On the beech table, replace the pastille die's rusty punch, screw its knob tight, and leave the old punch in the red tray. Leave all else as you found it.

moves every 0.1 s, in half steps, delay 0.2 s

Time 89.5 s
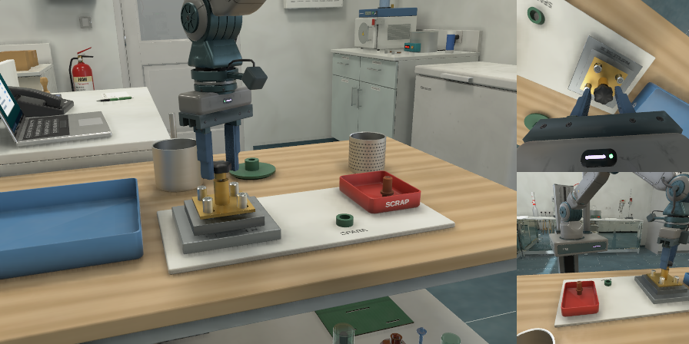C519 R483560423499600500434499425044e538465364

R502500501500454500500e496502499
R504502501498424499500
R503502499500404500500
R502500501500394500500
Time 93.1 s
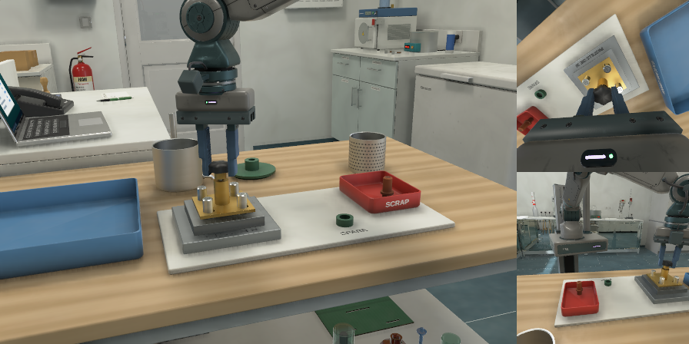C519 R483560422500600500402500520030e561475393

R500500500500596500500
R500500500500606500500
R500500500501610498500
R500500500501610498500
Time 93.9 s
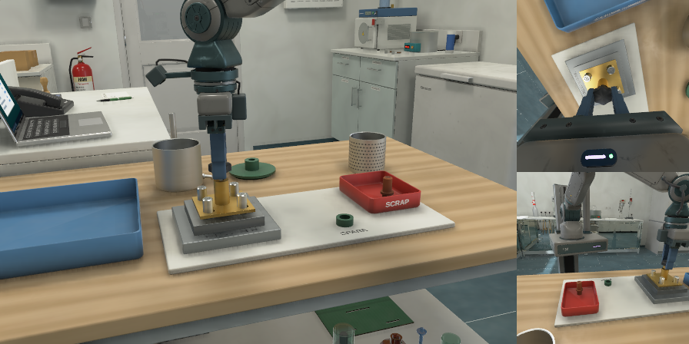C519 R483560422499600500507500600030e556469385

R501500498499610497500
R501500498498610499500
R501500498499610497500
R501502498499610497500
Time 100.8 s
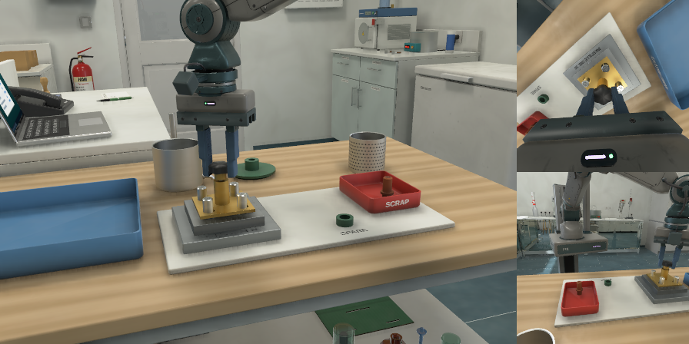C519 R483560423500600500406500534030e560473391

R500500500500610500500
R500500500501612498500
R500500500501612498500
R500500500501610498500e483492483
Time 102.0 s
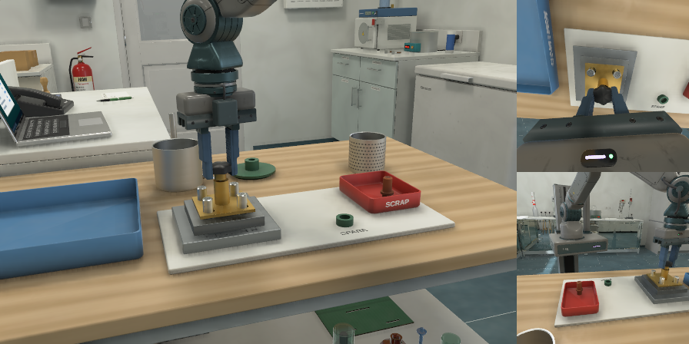C519 R483560422499600500594501533030e549466376

R499500502501610498500
R499500502501612498500
R502500501501612498500e483502483
R502500501501610498500
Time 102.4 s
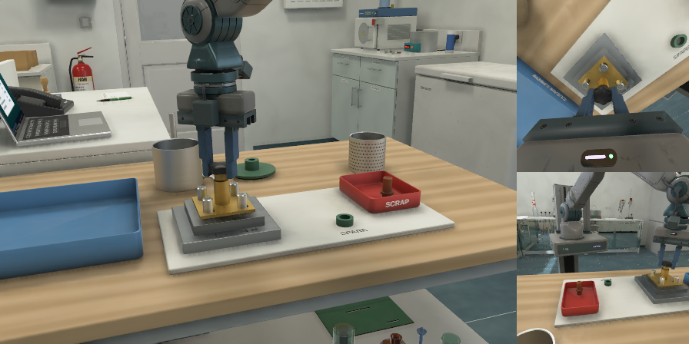C519 R483560422499600500588501453030e544465371

R502500501499610497500
R502500501499610497500
R502500501499610497500
R502500501498606499500
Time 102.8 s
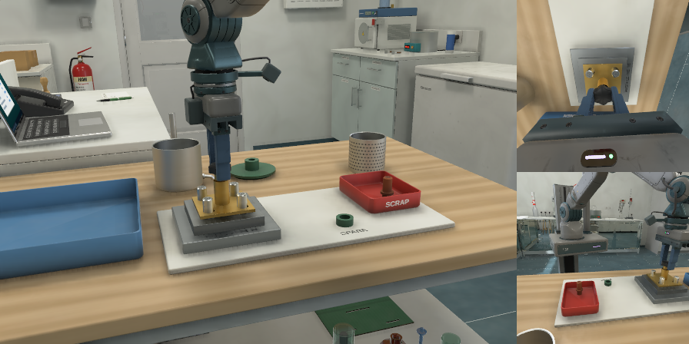C519 R482560422499600500524500403030e540465366

R502500501499596497500
R502500501499574497500
R500500500498538499500
hold
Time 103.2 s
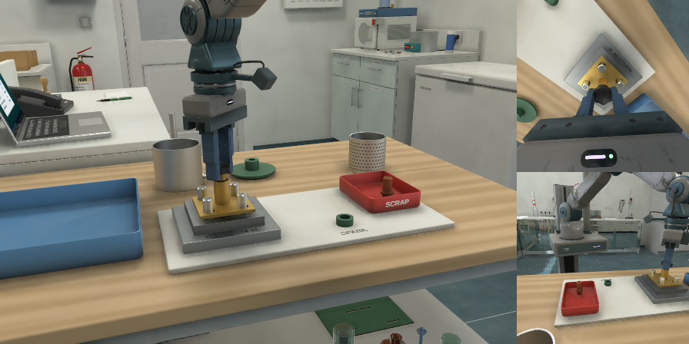C519 R482561422499600500448500415030e536466362

hold
R500500500498500499514
hold
hold
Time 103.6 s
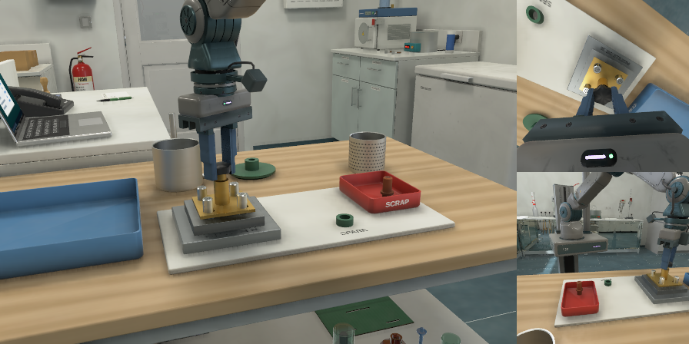C519 R482561422499600500434500425030e535467361

hold
R500500500500498500500
R502500501500472500500
R503500499500438500500
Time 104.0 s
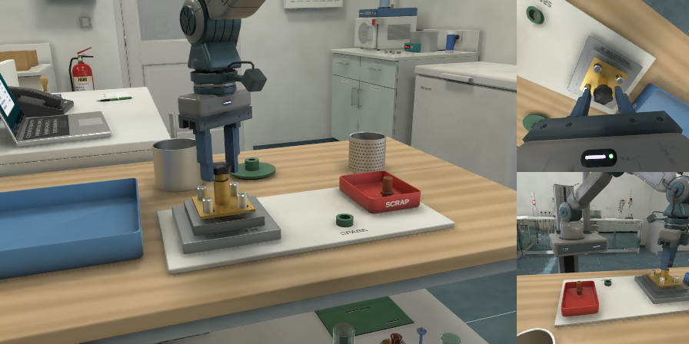C519 R482561422499600500434499425044e535467361

R502500501500412500500
R500500500500396500500
R500498500500390500500
R500498500499390502500
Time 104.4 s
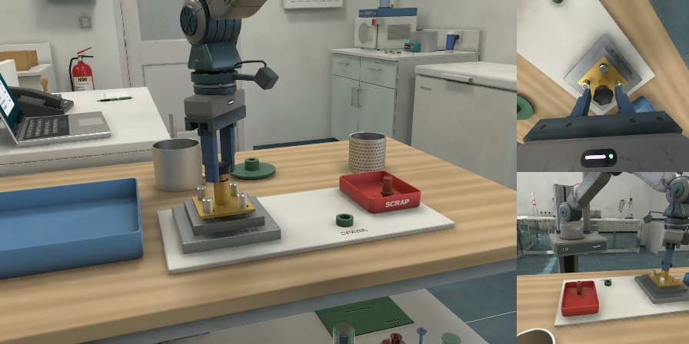C519 R483561422500600500470500405044e537466363

R500500500499390502500
R500500500500390500500
R500500500500390500500
R500500500498390499500
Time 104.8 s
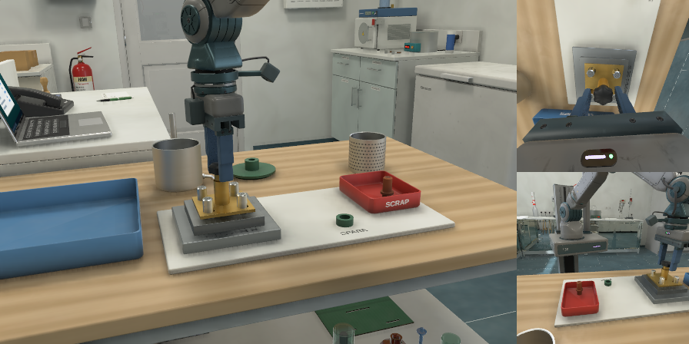C519 R483561423499600500550501413044e541465368

R502500501498390499500
R500500500500390500500
R501500498499390502500
R501500498499388502500
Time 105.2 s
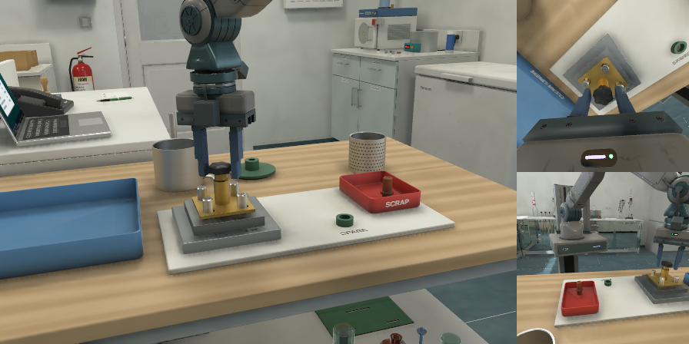C519 R483561423500600500598500479044e545466373

R502500501500388500500
R500500500500390500500
R498500499500390500500
R500500500500390500500
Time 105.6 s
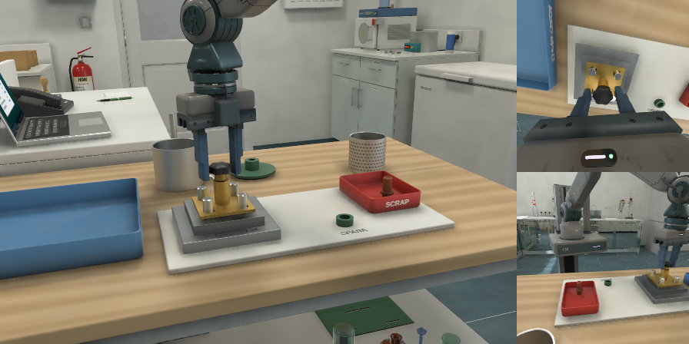C519 R483561423499600500581501559044e549466377

R502500501500390500500
R500500500500390500500
R500500500500390500500
R500498500500390500500
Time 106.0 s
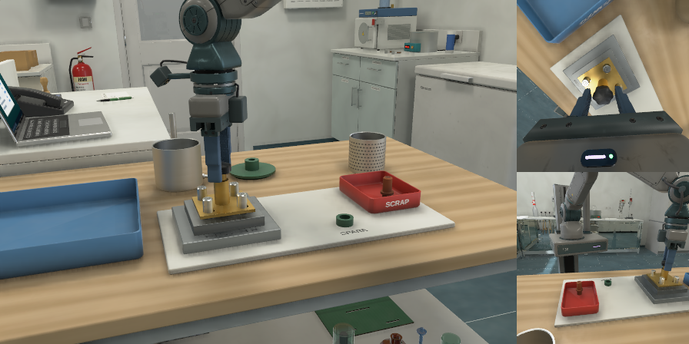C519 R483561423500600500510500599044e553468382

R500500500500390500500e521516528
R500500500499390502500
R499500502499398502500
R500500500500412500500
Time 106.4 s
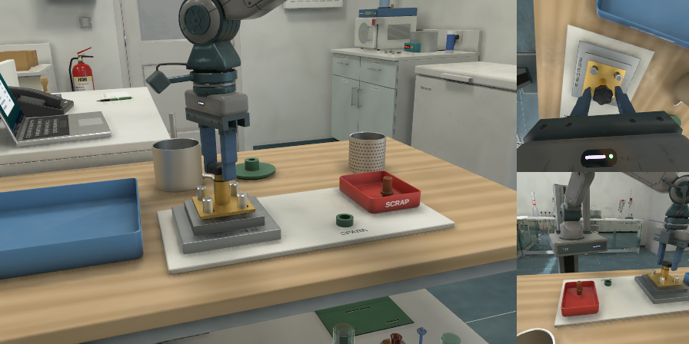C519 R483560422500600500433500574044e557471387

R500500500500444500500
hold
hold
R501500498500500500460
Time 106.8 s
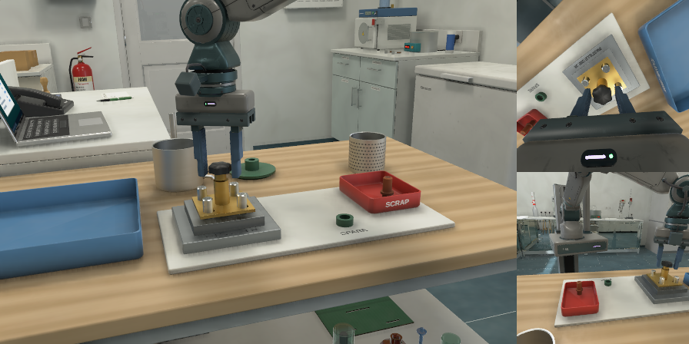C519 R483560423499600500402499521044e560473391

R501498498500500500460
R500498500500500500465
hold
R500498500500502500500
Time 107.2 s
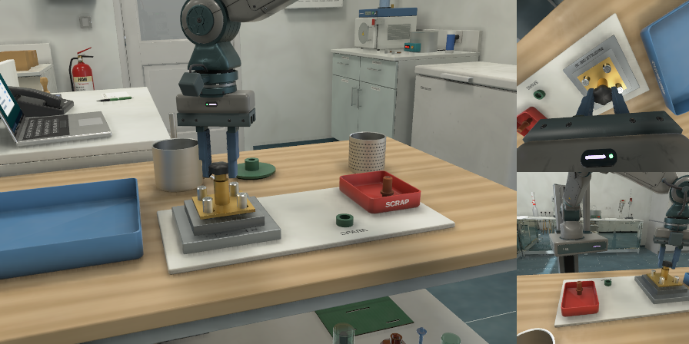C519 R483561423499600500402499519030e560473391

R500498500500528500500
R500498500500562500500
R500500500500590500500
R500500500500604500500
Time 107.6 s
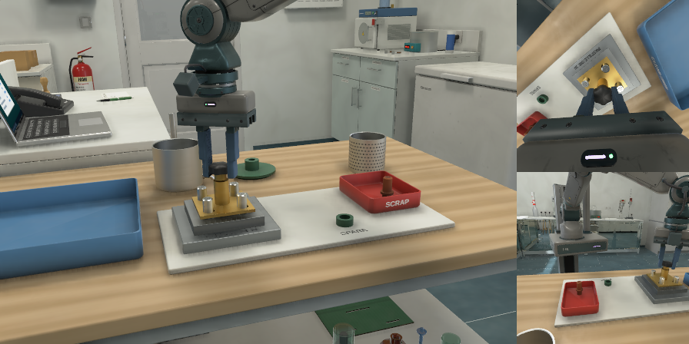C519 R483561423499600500406499534030e560473391

R500500500501608498500
R500500500501610498500
R500500500501612498500
R500500500499610497500e483494483
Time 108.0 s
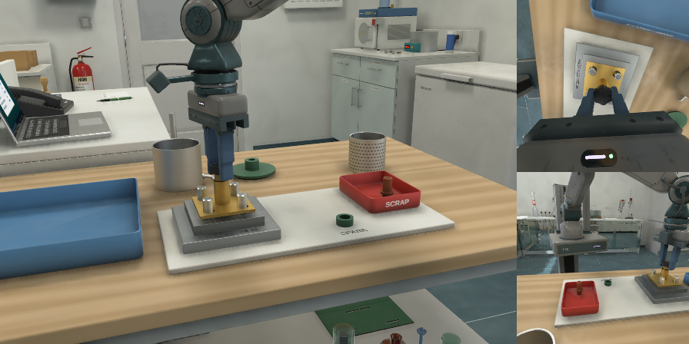C519 R483561423499600500456500590030e556470386

R500500500499610497500
R500500500499610497500
R500500500498612499500
R500500500498612499500
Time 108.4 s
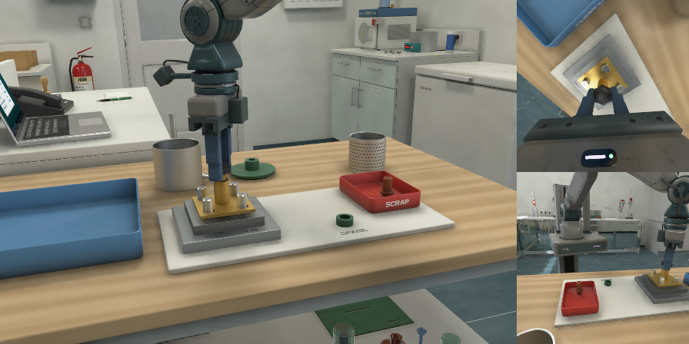C519 R483561422499600500538500593030e553467381

R500500500498610499500
R500500500498610499500
R500500500498610499500
R500500500498610499500
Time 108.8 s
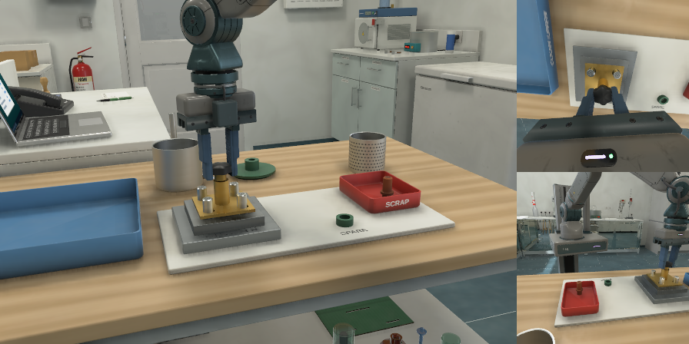C519 R483561422499600500594501534030e548465376

R500500500498610499500
R500500500498612499500
R500500500500612500500e483502484
R502500501500610500500
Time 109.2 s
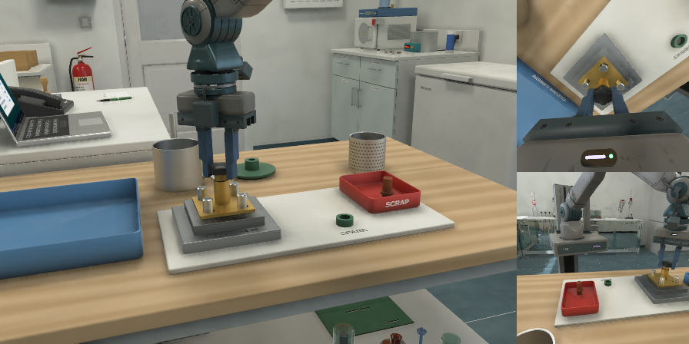C519 R483561422499600500588501453030e544465371

R502500501500610500500
R502500501500610500500
R502500501500610500500
R502500501500610500500
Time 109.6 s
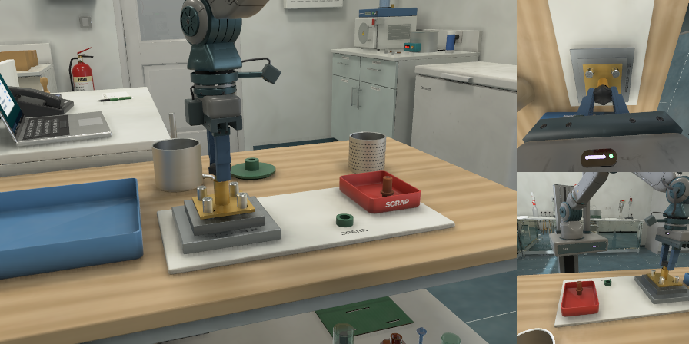C519 R482561422499600500524500403030e540465366

R502500501500602500500
R500500500500588500500
R500500500500556500500
hold
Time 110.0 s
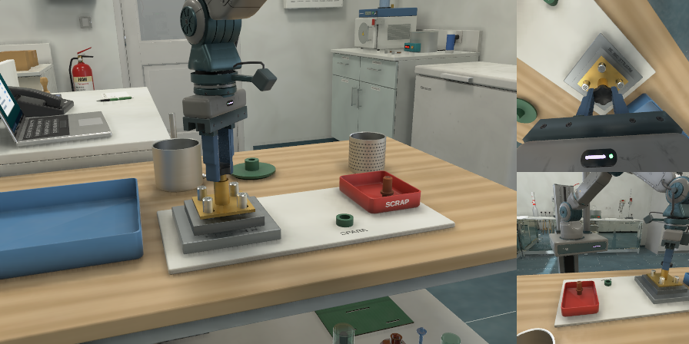C519 R482561422499600500448500415030e535466361

R502500501500504500500
hold
R502500501500500500514
hold
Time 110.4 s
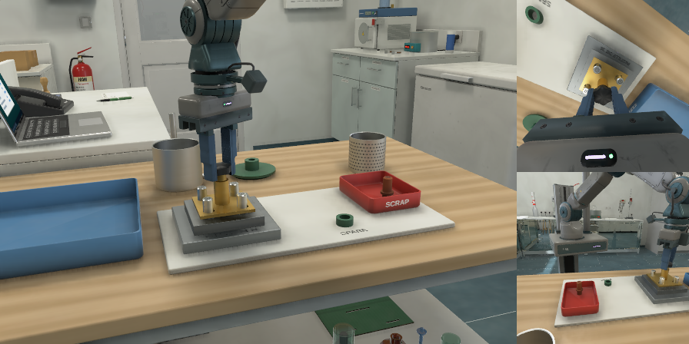C519 R482561422499600500434500425030e534467360

hold
hold
R498500499500496500500
R498500499500472500500
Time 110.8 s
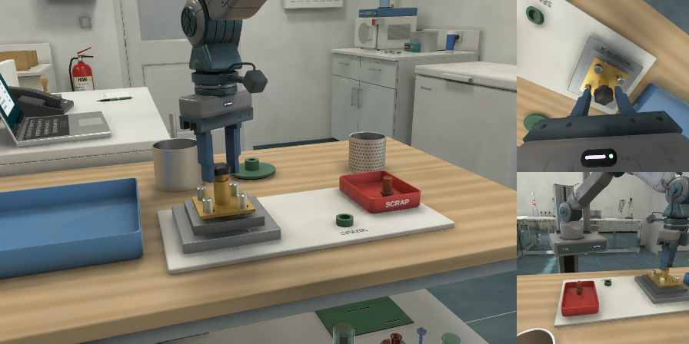C519 R483561423499600500434500425044e534467360

R500500500498438499500
R502498501500412500500
R502498501500398500500
R500498500500390500500
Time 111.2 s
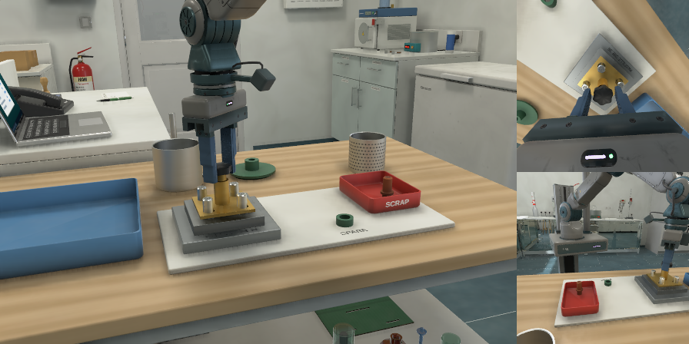C519 R482561422499600500461500408044e535467361

R500500500500388500500
R500500500499390502500
R500500500497390501500
R500500500500390500500e525500529
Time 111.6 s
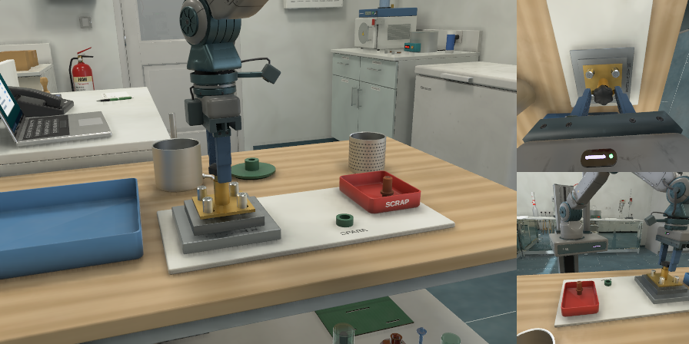C519 R483561422499600500541501409044e539466366

R500500500500390500500
R502498501500390500500
R500500500500390500500
R500502500498390499500
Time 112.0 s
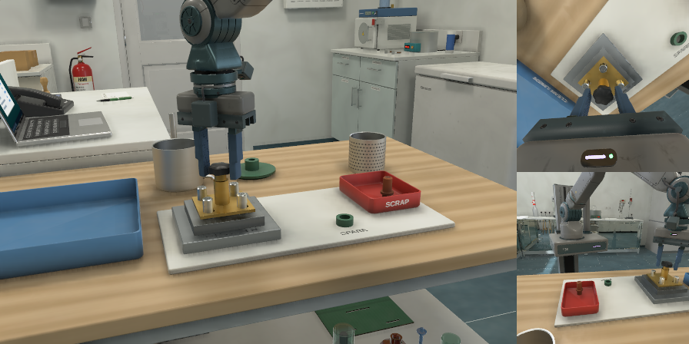C519 R482561423499600500595501469044e544465371

R502500501498390499500
R500500500499390502500
R501498498499390502500
R501500498500390500500
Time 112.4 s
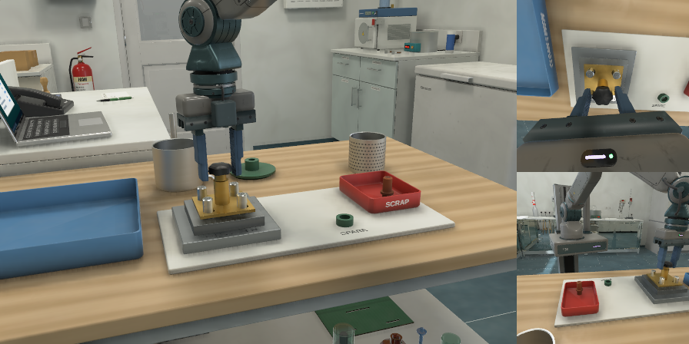C519 R483561423500600500587500550044e548466376

R500500500500388500500
R500500500500388500500
R500500500500390500500
R500500500500390500500
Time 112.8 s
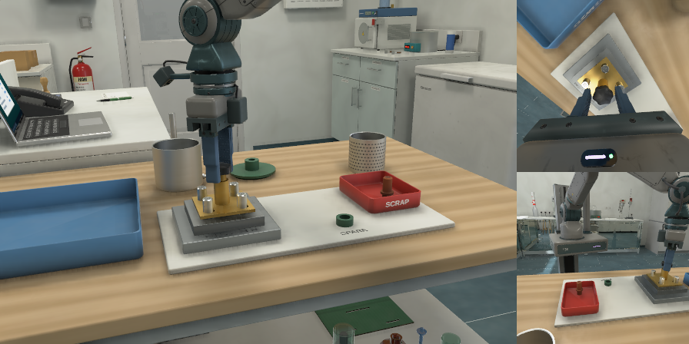C519 R483561422500600500520500598044e552467381

R500500500499390502500
R502500501499390502500e523516529
R502500501500390500500
R500500500500400500500
